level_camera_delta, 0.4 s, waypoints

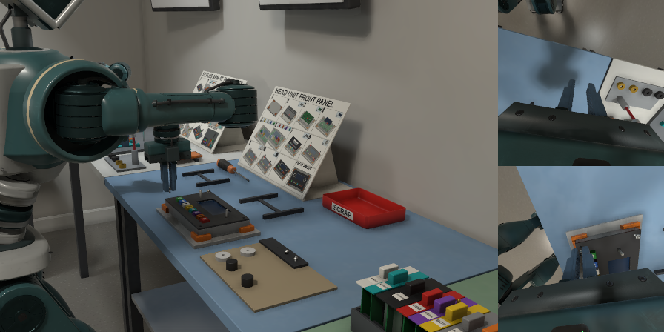R -208 432 1327, 0 100 0, 89 0 46, 8. L -384 377 1599, 0 100 0, -47 0 88, 23. Base. Camera 507, 0 27 96, 100 0 0

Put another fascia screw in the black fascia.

R501508500501500500492 L500500500 B500500500
